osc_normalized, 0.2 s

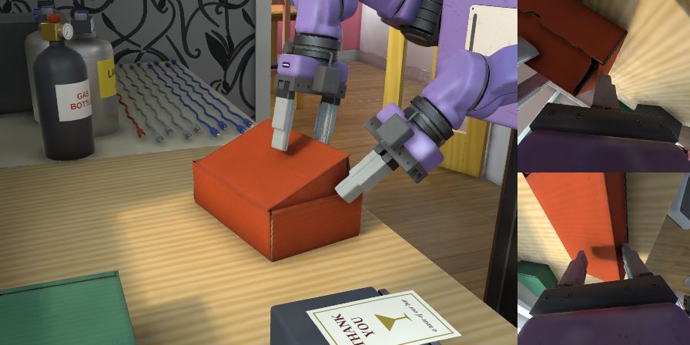R 547 -44 851, 23 8 -97, -97 5 -23, 63. L 547 64 813, 65 -34 -68, 3 91 -42, 0. Base. Camera 1050 607 1119, -51 -78 -36, -84 55 0

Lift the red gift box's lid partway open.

[0.003, -0.073, -0.028, -0.056, -0.118, 0.000, -0.24, 0.000, 0.000, 0.000, 0.000, 0.000, 0.000, 1.00, 0.000, 0.000, 0.000]
